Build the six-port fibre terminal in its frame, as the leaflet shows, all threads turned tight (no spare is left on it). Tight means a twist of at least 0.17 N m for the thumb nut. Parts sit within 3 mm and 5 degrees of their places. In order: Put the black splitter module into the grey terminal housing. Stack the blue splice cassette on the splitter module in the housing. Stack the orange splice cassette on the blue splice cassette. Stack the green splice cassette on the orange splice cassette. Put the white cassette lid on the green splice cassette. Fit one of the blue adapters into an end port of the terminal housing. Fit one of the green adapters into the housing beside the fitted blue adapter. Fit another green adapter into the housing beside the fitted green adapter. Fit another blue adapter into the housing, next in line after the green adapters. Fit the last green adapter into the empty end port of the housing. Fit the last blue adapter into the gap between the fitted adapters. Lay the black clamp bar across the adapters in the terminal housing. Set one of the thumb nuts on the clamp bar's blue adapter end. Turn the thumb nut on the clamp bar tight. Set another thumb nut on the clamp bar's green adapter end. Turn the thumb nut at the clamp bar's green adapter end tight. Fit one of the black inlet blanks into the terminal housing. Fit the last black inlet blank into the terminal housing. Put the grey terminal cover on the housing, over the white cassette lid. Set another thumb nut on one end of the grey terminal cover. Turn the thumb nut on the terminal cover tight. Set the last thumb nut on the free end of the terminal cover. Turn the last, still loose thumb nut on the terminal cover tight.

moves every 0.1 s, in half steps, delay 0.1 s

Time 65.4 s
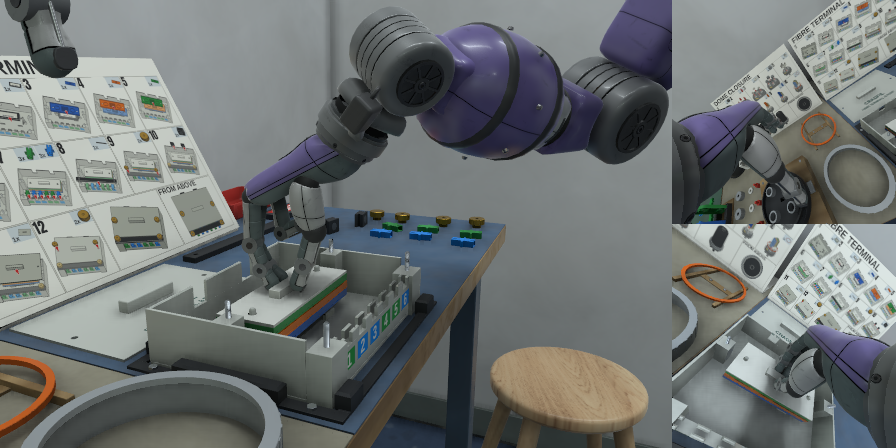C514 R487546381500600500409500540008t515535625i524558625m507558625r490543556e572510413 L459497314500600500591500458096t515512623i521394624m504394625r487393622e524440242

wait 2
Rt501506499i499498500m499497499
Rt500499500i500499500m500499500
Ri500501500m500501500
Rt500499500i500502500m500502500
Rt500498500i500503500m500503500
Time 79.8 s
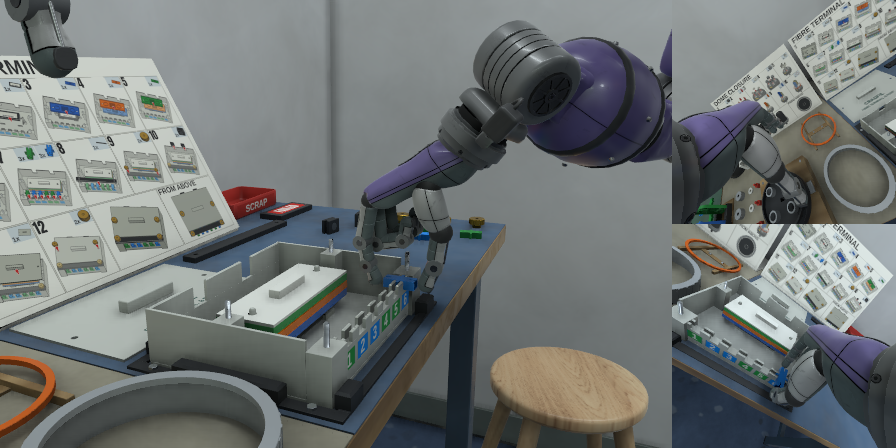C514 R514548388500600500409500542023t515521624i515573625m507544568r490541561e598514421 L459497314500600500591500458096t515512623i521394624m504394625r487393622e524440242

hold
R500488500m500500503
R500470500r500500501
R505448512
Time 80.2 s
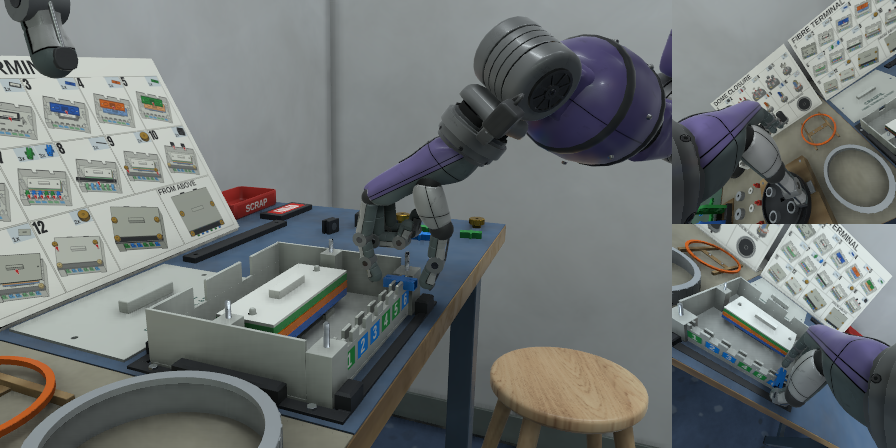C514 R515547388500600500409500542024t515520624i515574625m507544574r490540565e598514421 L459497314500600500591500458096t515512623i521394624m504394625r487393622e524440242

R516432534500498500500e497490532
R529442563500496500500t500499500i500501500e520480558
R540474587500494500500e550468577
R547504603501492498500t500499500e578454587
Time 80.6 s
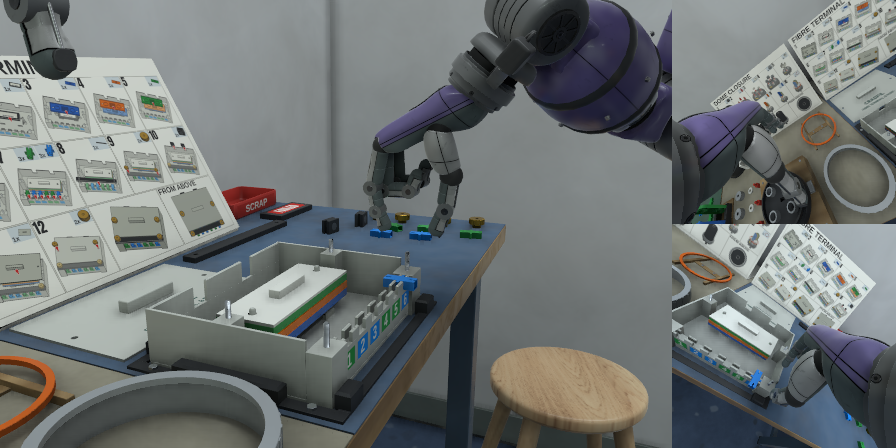C514 R518535397499600500409500541024t515520624i515575625m507544574r490540566e598512427 L459497314500600500591500458096t515512623i521394624m504394625r487393622e524440242

R547522606500492500500e588442588
R549528607500492500500
R548530602500494500500
R547528603500494500500
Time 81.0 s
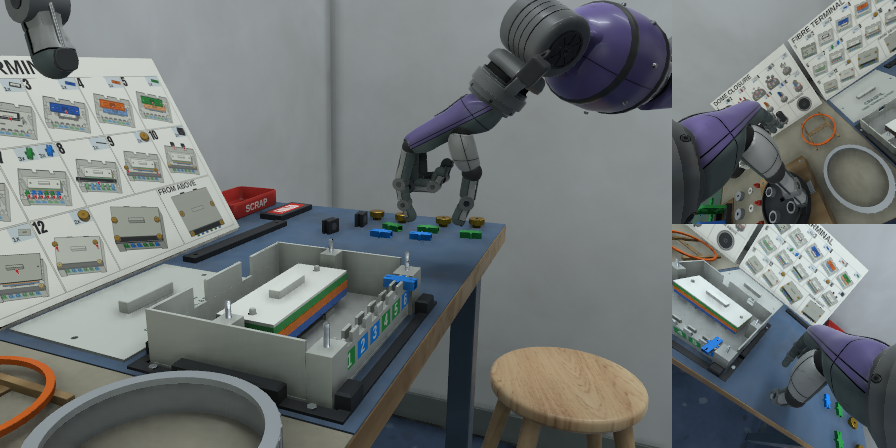C514 R528540418500600500406500535025t515519624i515575625m507544574r490540566e615501445 L459497314500600500591500458096t515512623i521394624m504394625r487393622e524440242

R547530603500492500500
R549530605500492500500
R549530605500492500500
R547528603500494500500
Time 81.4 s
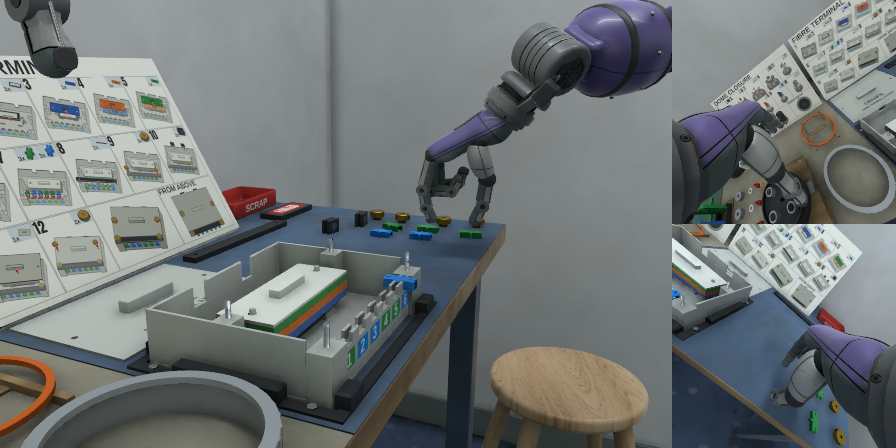C514 R538546439500600500405500530025t515519624i515575625m507544574r490540566e629483457 L459497314500600500591500458096t515512623i521394624m504394625r487393622e524440242

R547528603500494500500
R541524588500494500500
R533520571500494500500
R519512544
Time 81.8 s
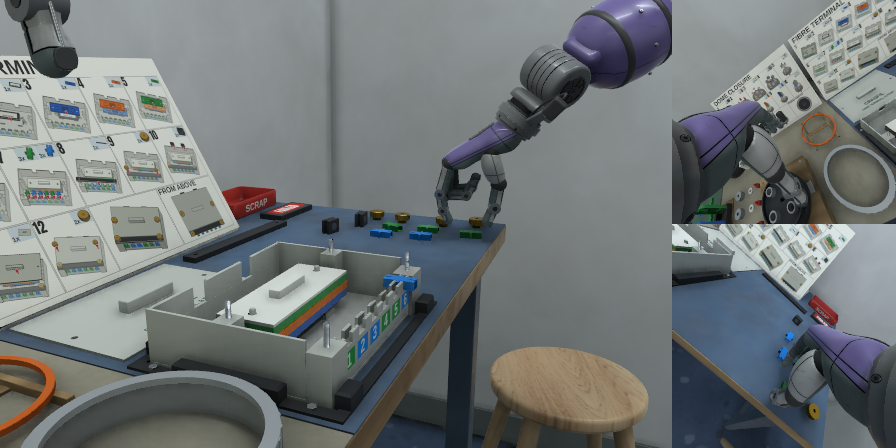C514 R547551459500600500403500526025t515519624i515575625m507544574r490540566e634466464 L459497314500600500591500458096t515512623i521394624m504394625r487393622e524440242

R508506519
hold
hold
hold
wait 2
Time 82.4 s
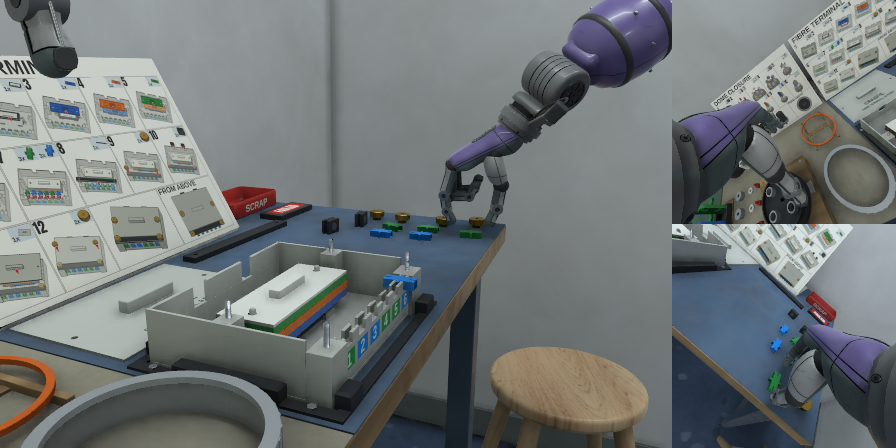C514 R548552463500600500403500525025t515519624i515575625m507544574r490540566e634463466 L459497314500600500591500458096t515512623i521394624m504394625r487393622e524440242

hold
R501500498
R501504498
R501508498
R501510498
R501510498
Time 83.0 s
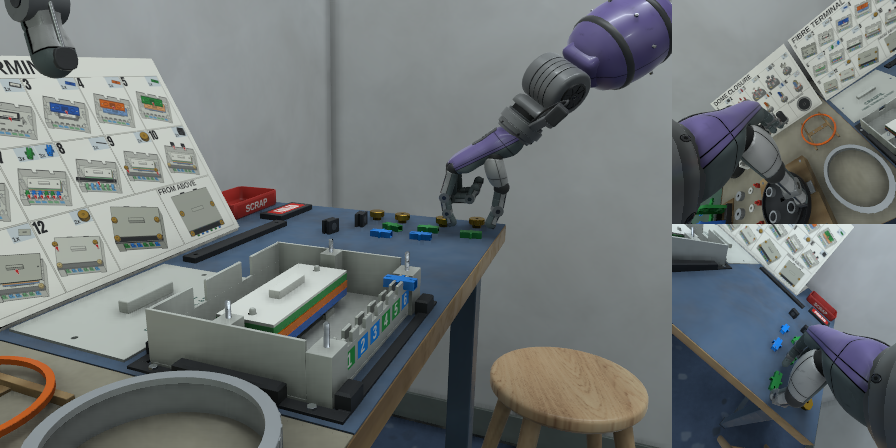C514 R549553463500600500403500525025t515519624i515575625m507544574r490540566e634463465 L459497314500600500591500458096t515512623i521394624m504394625r487393622e524440242

R500512500
R500512500
R500510500
R500508500
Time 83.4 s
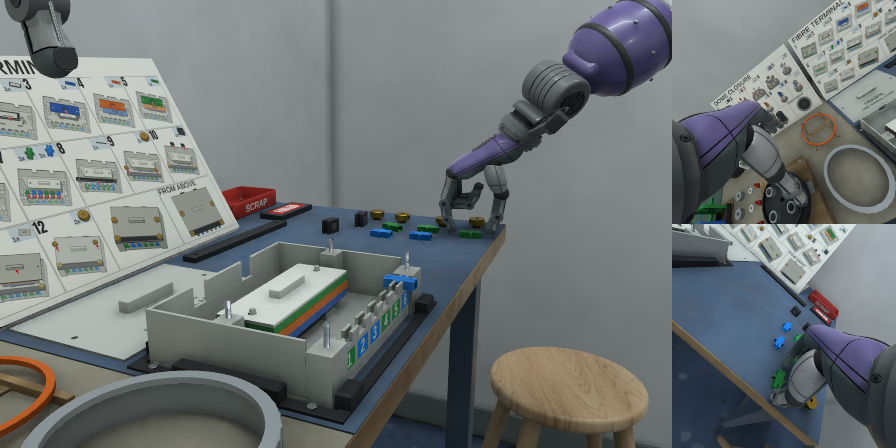C514 R549555462500600500403500525025t515519624i515575625m507544574r490540566e634466465 L459497314500600500591500458096t515512623i521394624m504394625r487393622e524440242

R500506500
R500506500
hold
R502504501
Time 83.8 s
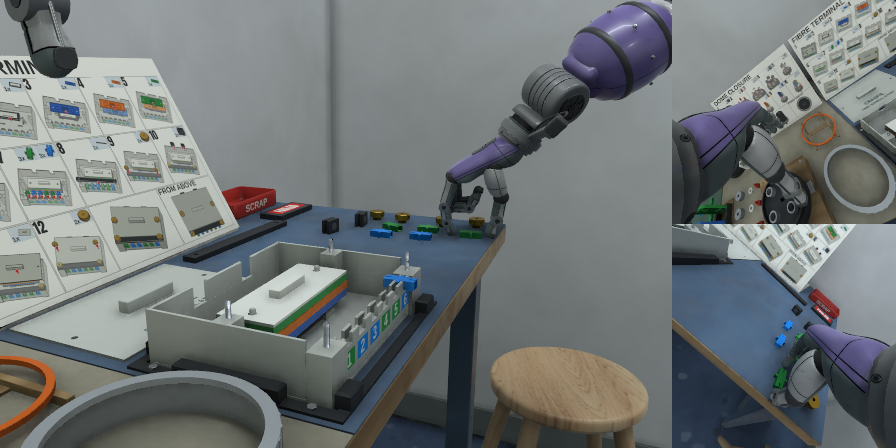C514 R548557462500600500403500525025t515519624i515575625m507544574r490540566e634467464 L459497314500600500591500458096t515512623i521394624m504394625r487393622e524440242

hold
R500500500
hold
hold
Ri499500500
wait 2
R500502500
Rt500502500i500497500
R500504500t500505500i500495500
hold
Rt500504500i501494500
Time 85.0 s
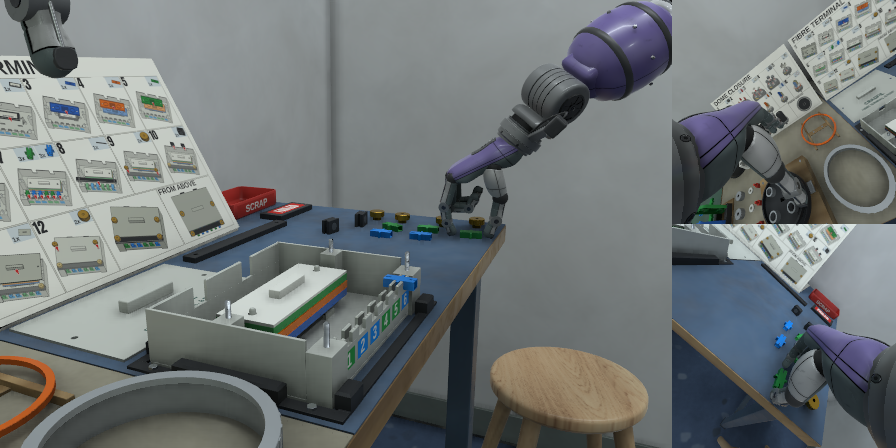C514 R548557462500600500403500525023t515521624i514574625m507544574r490540566e634467464 L459497314500600500591500458096t515512623i521394624m504394625r487393622e524440242

Rt500503500i501494500
Rt500503500i501493500
Rt499503500i500493499
Rt499504500i500492499
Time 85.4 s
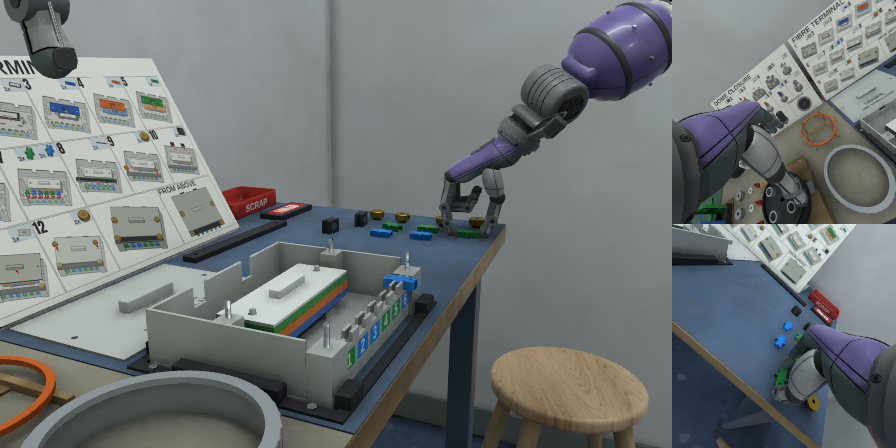C514 R548557463499600500403499525017t515525624i515571626m507544574r490540566e634467464 L459497314500600500591500458096t515512623i521394624m504394625r487393622e524440242

Rt500502500i501494499
Rt501506499i502490498m500500498r500501498
R503502500t501508498i502488497m500500497r500500497
R503490497m500500497r500500497
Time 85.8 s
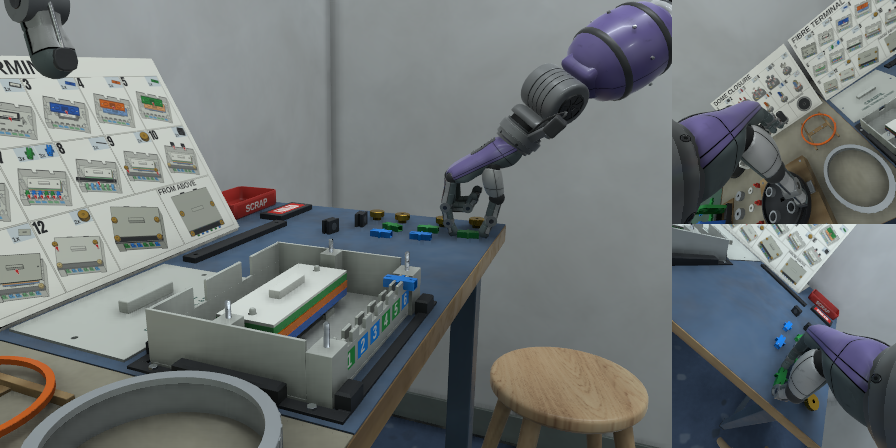C514 R548557463499600500403499525016t515526625i515570626m507544573r490540565e634467464 L459497314500600500591500458096t515512623i521394624m504394625r487393622e524440242

R498474490t501510498i501488498m500500497r500500497
R484462466500502500500i501489498m500500497r500500497
R471460440500504500500i501490498m500500497r500500497
R462462420500504500500
